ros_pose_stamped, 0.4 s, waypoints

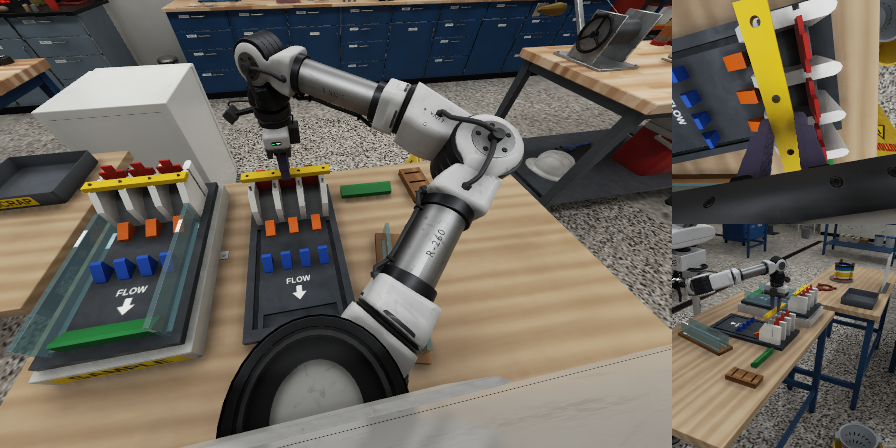R 696 27 165, 1 0 -100, 100 -2 1, 23. Base. Head -10 52. Camera 244 -14 508, 61 -11 -78, -18 -98 0
pose: {position: {x: 0.6961, y: 0.0268, z: 0.1652}, orientation: {x: 0.713, y: 0.701, z: 0.002, w: 0.002}}
gripper: {position: 0.0231}
base: {forward: 0.0000, left: 0.0000, turn_left: 0.000}
head: {pan: -0.182, tilt: 0.899}

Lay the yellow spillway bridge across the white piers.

pose: {position: {x: 0.6961, y: 0.0318, z: 0.1529}, orientation: {x: 0.712, y: 0.702, z: 0.003, w: 0.002}}
gripper: {position: 0.0000}
